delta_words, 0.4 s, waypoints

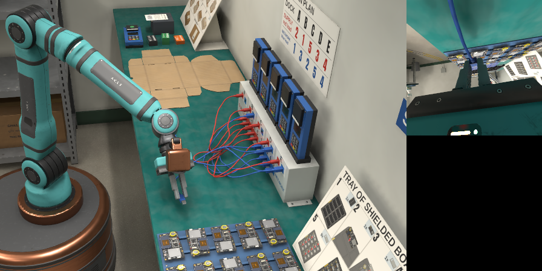R -35 1022 1150, 25 67 -70, 94 1 34, 14. Base. Camera 1098, 2 57 82, 100 -3 0

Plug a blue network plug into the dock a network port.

R right 25 up 75 away 79 ccw 17 close 14 B500500500
